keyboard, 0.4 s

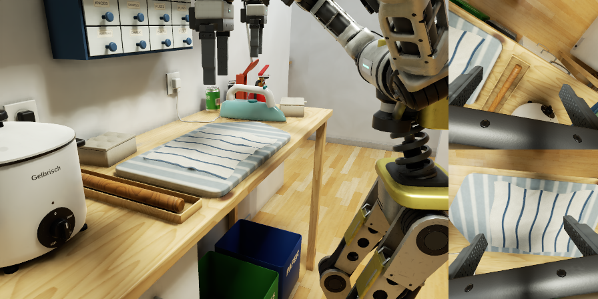R 91 69 1036, 0 100 0, -18 0 -98, 110. L -15 82 661, 0 100 0, -18 0 -98, 110. Base. Camera 380, 0 33 94, 100 1 0

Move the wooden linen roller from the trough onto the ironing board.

R> d1 r1 w1 L> a1 w1 B 51 -4 -8.4
